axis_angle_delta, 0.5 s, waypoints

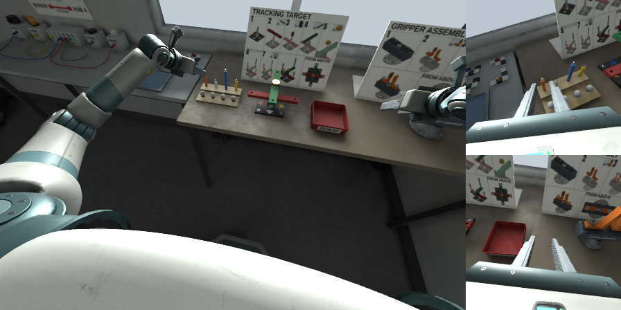R 685 -403 157, 71 -4 -71, -6 -100 0, 44. L 793 326 115, 72 -20 -67, -27 -96 0, 34. Base. Camera 123 16 568, 53 13 -84, 23 -97 0

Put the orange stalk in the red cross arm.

right position: 0.1 0.1 0.0
left position: 3.7 -1.1 -3.9; rotation: -1.00 0.03 -0.06 0.1
base: 0.0 0.0 0.0
